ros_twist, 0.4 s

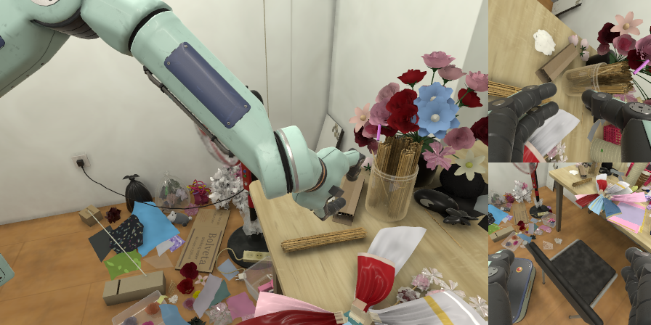R 528 -74 1031, 3 75 -66, 100 2 7, 152, tips 0 -92 177, 15 90 178, -15 90 178. L 632 718 921, 8 76 -65, 35 59 73, 34, tips 0 29 176, 15 -27 178, -15 -28 178. Camera 786 193 1346, -50 66 -56, 83 56 -8

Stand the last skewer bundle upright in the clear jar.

right_twist: {linear: {x: 0.000, y: 0.000, z: 0.000}, angular: {x: 0.00, y: 0.00, z: 0.00}}
right_gripper: {position: 0.152}
right_thumb: {thumb_x: 0.000, thumb_y: 0.000, thumb_z: 0.000}
right_index: {index_x: 0.000, index_y: 0.000, index_z: 0.000}
right_middle: {middle_x: 0.000, middle_y: 0.000, middle_z: 0.000}
left_twist: {linear: {x: -0.067, y: -0.050, z: -0.053}, angular: {x: -0.67, y: -0.78, z: 0.70}}
left_gripper: {position: 0.034}
left_thumb: {thumb_x: 0.000, thumb_y: 0.000, thumb_z: 0.000}
left_index: {index_x: 0.000, index_y: 0.000, index_z: 0.000}
left_middle: {middle_x: 0.000, middle_y: 0.000, middle_z: 0.000}
